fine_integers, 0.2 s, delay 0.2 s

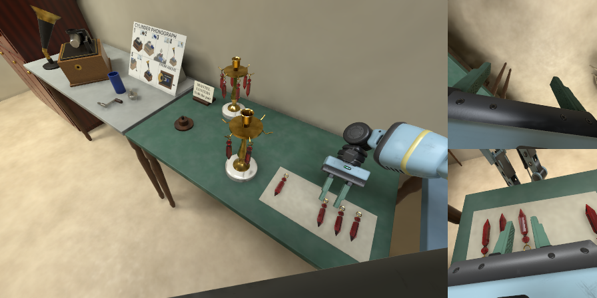R 387 -362 64, -58 51 -63, 66 76 1, 31. L 399 420 328, 0 0 -100, 0 100 0, 110. Base. Camera 175 -12 586, 66 -10 -75, -15 -99 0
38732,-36196,6365,-7920,-21368,-3909,3108,39927,42037,32840,-36,31408,-8,11000,0,0,0

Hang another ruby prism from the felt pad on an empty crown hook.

38628,-36160,5966,-7905,-21399,-3869,3108,39935,42045,32827,-44,31411,-2,11000,-8,4,-2
